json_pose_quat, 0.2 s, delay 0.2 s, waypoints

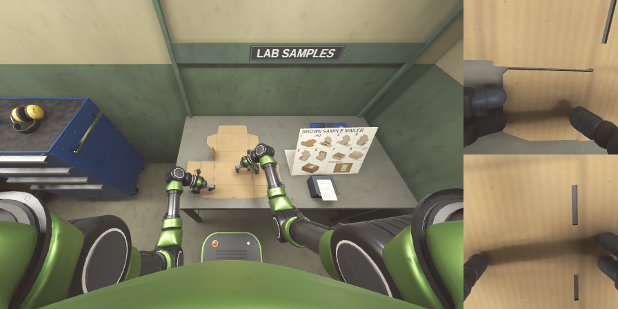R 518 -92 18, 1 0 -100, 0 -100 0, 100, tips 0 -58 146, 12 60 146, -12 60 146. L 398 156 9, 0 -18 -98, 0 -98 18, 49, tips 0 31 129, 12 -35 131, -12 -35 132. Base. Head 0 58. Camera 99 2 887, 53 0 -85, 0 -100 0
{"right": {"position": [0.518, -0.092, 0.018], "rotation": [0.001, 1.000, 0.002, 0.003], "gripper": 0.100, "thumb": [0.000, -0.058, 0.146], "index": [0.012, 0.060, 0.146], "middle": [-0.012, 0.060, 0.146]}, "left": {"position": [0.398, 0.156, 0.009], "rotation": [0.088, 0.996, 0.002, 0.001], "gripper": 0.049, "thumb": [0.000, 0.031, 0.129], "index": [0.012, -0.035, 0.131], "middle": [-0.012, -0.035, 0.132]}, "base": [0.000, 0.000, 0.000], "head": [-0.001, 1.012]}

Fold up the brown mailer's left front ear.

{"right": {"position": [0.516, -0.093, 0.009], "rotation": [-0.003, 1.000, 0.001, 0.004], "gripper": 0.099, "thumb": [0.000, -0.059, 0.146], "index": [0.012, 0.058, 0.147], "middle": [-0.012, 0.057, 0.146]}, "left": {"position": [0.399, 0.135, 0.053], "rotation": [0.087, 0.996, -0.004, 0.002], "gripper": 0.031, "thumb": [0.000, 0.032, 0.129], "index": [0.012, -0.027, 0.130], "middle": [-0.012, -0.025, 0.129]}}
